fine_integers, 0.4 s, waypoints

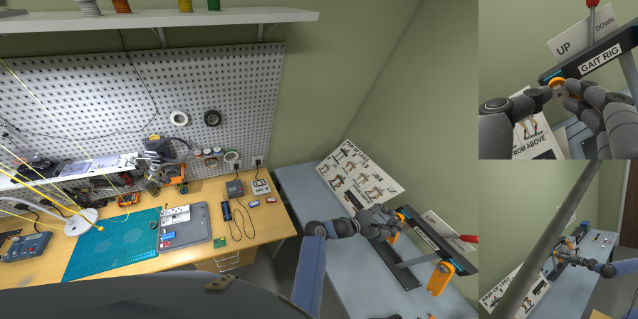R 617 -512 277, 48 -87 -5, -74 -38 -56, 15, tips 0 -20 176, 15 18 178, -15 18 178. Base. Camera 130 21 959, 65 22 -73, 32 -95 0
61666,-51192,27718,14024,-15244,19090,1526,0,-1985,17636,1517,1774,17762,-1517,1809,17783,0,0,0

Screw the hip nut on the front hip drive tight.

61415,-51381,27817,9065,-22322,22602,76,0,-1278,17430,1517,1453,17650,-1517,1338,17623,-2,-9,-3
